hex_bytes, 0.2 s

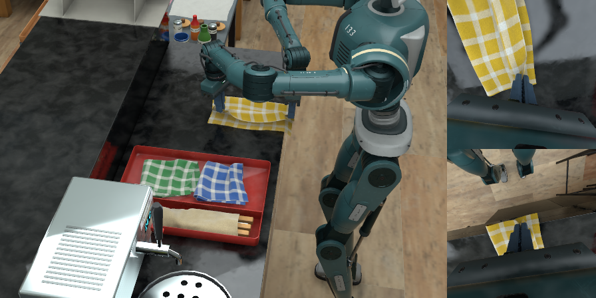R 228 1315 1623, 0 100 0, -15 0 -99, 3. L 4 1313 1649, 10 99 -2, -58 4 -81, 3. Base. Camera 1359, 1 67 74, 100 -1 0

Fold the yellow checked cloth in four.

7F982588F800800800F767FE826887800800800F73800800800
